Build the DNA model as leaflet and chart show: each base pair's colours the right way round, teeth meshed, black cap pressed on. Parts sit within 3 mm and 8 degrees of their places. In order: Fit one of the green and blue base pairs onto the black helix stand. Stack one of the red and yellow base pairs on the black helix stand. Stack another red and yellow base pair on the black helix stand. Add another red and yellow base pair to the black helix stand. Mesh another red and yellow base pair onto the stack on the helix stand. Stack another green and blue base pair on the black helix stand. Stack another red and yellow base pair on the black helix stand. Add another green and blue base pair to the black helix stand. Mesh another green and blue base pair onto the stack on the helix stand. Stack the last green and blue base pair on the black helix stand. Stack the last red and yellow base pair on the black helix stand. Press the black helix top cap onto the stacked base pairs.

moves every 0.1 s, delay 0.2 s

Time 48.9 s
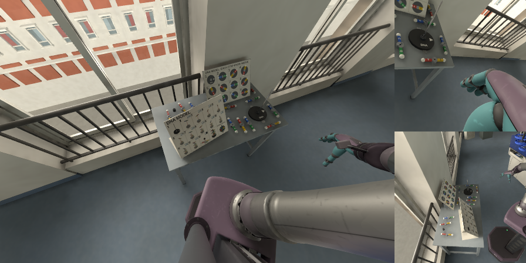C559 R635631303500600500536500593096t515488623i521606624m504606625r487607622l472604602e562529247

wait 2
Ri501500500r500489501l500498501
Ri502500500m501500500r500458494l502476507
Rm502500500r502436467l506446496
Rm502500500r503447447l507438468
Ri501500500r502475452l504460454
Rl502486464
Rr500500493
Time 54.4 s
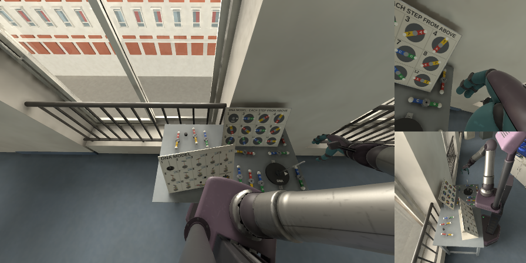C559 R639645309498600500530500595064t515506624i524584626m506587625r490540566l478539560e580534247

R515559529501493501500t500511500i500488500m500488500
R515559529501493501500t500510500i500488500m500488500
R515559528501493501500t500509500i500494500m500488500
R515559528500493501500t500509500i500495500m500495500
R516559528500493501500t500503500m500496500
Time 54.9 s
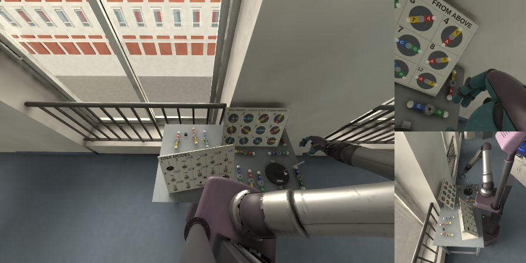C559 R645671322496600501519500598031t515522624i524567626m506569626r490540566l478539560e607552252

R515560527501492501500t500504500
R515560526501492501500t500503499i500497499m500496499r500500499
R516561523501492501500t501510497i499495498m500494498r500500498l501500498
R516561520500492501500t500501500i500501500m501500500r500501500l501500500
R514556514500493501500i500502501m500502501
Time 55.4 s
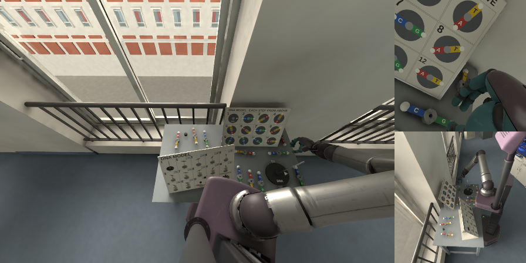C559 R653697334493600500508500600018t515530624i523563625m506563625r490540566l479539560e624576262

R512549508500494501500m500503501r500500501l500500501e512550519
R509538504501495501500
R507528503501496500500
R504516501
hold
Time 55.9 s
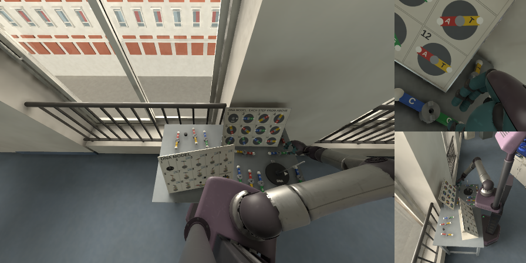C559 R658717338491600500499500600021t515529624i523565626m506565625r490540566l479539560e629597269

hold
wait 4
R498498500
hold
R498498499
hold
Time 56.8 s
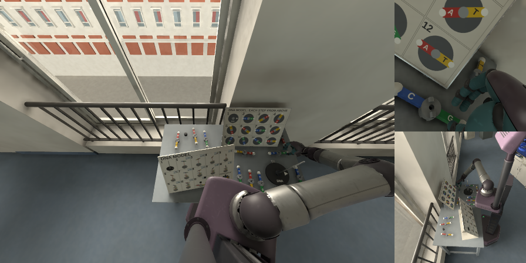C559 R658719338491600500498500600021t515529624i523565626m506565625r490540566l479539560e630599269

hold
hold
R500510500500499500500
R501520500
R501524499
R500520499
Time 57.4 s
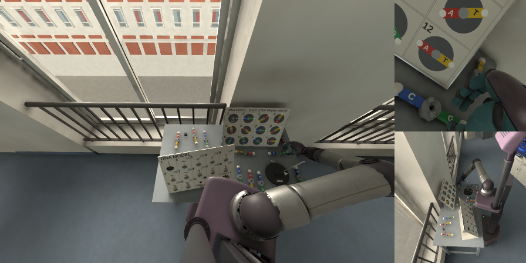C559 R659720338491600500497500600021t515529624i523565626m506565625r490540566l479539560e630602270

R499511499
hold
hold
Rt500506500i500494500m500495500
hold
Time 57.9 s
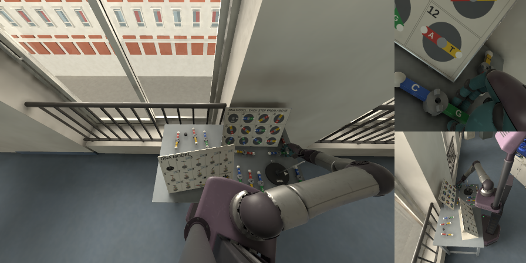C559 R659727338491600500497500600021t515529624i523565626m506565625r490540566l479539560e631607270

Ri500494500m500495500
Rt500505500i500493500m500495500
Rt500500499i500499500m500497500
Rt500505498i499497498m500498499r500500499l500500499
R499500499t501510497i499496498m500497498r500500497l500500497
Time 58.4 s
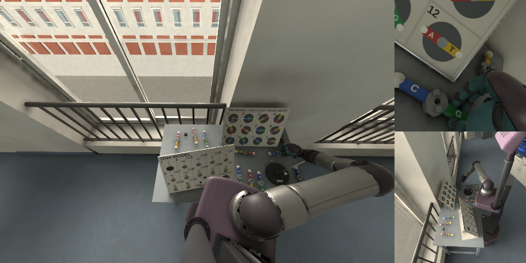C559 R659727338491600500497500600011t515533625i524559627m506559626r490540566l479539560e631607270

Rt501514496i499494497l501500497
Rt501512497i499494498m500496498r500500497
Rr500500497l501501497
R499499500t502511497
Rr500500497
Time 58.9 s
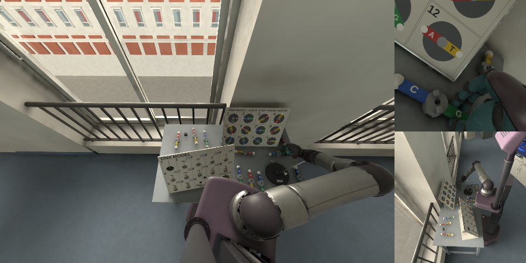C559 R659727338491600500497500600010t515534624i524558625m506559625r490540563l479539557e631607270

Rm499495498r500500497l500500498
hold
hold
R499489499r500501498l500501498
R499478499
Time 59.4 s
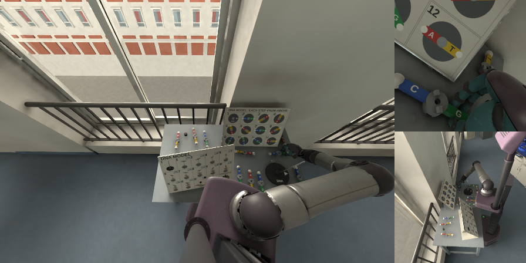C559 R659727338491600500497500600010t515534624i524559626m506559625r490540559l479540553e631607270

R499462499
R497451498500501500500
R496442496r500501499l500501499
R495437492500502499500
R493436486
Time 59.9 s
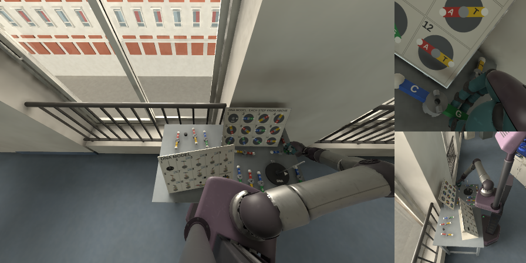C559 R658714337492600500498500600010t515534624i524559626m506559625r490541557l478541552e629593268

R492437481500502499500r499502499e479443485
R490439476
R489441473500502500500
R489442470
R488443469500501500500
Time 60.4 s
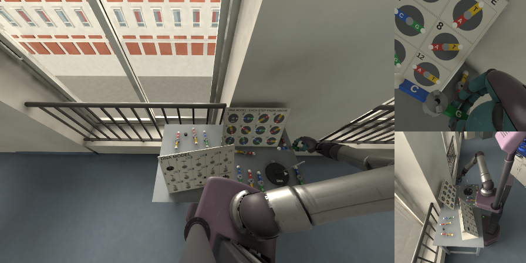C559 R656688331493600501500499600010t515534624i524559626m506559625r490543556l478542551e620569260

R488443468499501499500
R488444467
R487445466500501499500
R486448465500501500500
R486454465500501500500
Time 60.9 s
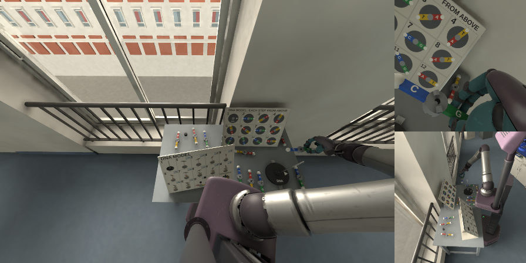C559 R651664317495600500502500600010t515534624i524559626m506559625r490543556l478542551e605549251

R487462467
R490472473
R493480480500500500500
R495488488
hold
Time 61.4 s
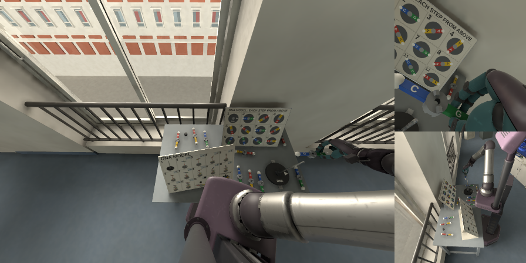C559 R647647304495600501503500600010t515534624i524559626m506559625r490543556l478542551e591539245

hold
hold
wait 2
R499512498500500499500
R499524497500499498500
R499532497
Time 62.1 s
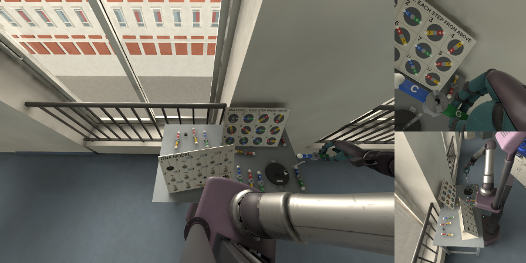C559 R646645302495600501503500600010t515534624i524559626m506559625r490543556l478542551e590539244

R499530498
R499524499
R499519499
R498515500
R498512500
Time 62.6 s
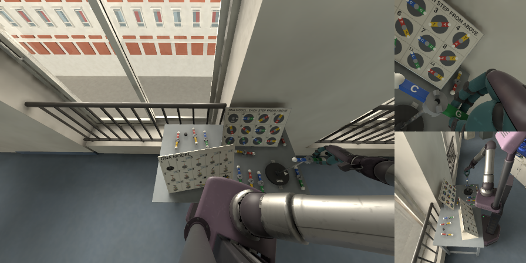C559 R646657301497600501503500600010t515534624i524559626m506559625r490543556l478542551e597543243

R498511500
R499511499
R499508499
hold
hold
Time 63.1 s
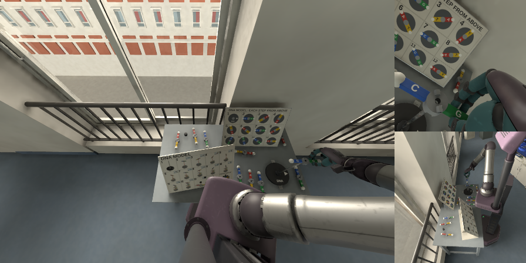C559 R646662301497600500503500600010t515534624i524559626m506559625r490543556l478542551e600546242

hold
R499507500t500511496
R499516500e510509501
R499527500e518516499
R499535499e523521497
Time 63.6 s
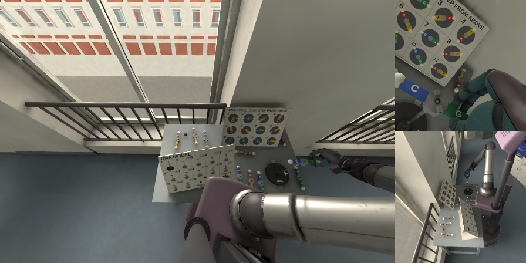C559 R646664302497600501502500600010t515534624i524559626m506559625r490543556l478542551e602547242

R500542499e528527495
R500546499e531532493
R499548500501499499500e531536492
R499549500
R499549499
